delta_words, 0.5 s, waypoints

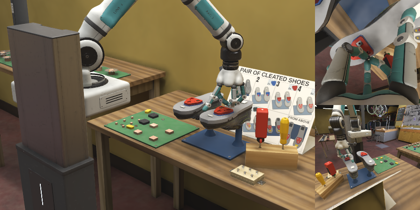R 266 598 1593, 0 100 0, 71 0 -70, 9, tips 0 -12 132, 104 -33 137, 7 10 132, -8 11 132, -105 -34 137. Base. Camera 809, -1 35 94, 100 2 0

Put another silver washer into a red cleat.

R down 6 close 2t500501500i504499496m500499500r501500499l498499498 B500499500
